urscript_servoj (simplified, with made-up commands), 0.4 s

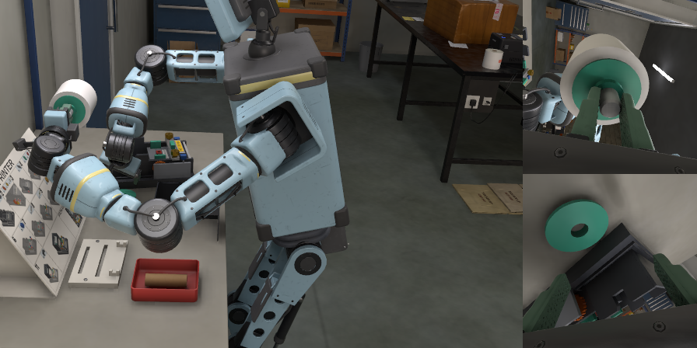R joints 106 10 -122 93 78 -100 13, 448 -172 86, 11 -67 -73, 93 -19 31, 94. L joints 69 33 -42 85 141 -58 20, 537 73 371, -1 -99 11, 0 11 99, 22. Torso joints 487. Base. Camera 173 1577 959, -8 -90 -44, -100 6 7
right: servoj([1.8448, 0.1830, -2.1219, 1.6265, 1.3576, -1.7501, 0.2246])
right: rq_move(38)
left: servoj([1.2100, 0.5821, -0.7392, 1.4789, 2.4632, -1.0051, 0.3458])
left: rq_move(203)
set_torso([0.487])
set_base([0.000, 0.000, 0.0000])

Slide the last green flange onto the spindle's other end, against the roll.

right: servoj([1.7041, -0.1094, -2.2414, 1.3308, 1.3688, -1.8828, -0.1923])
left: servoj([1.1981, 0.5756, -0.7289, 1.4794, 2.4753, -1.0014, 0.3336])
left: rq_move(255)
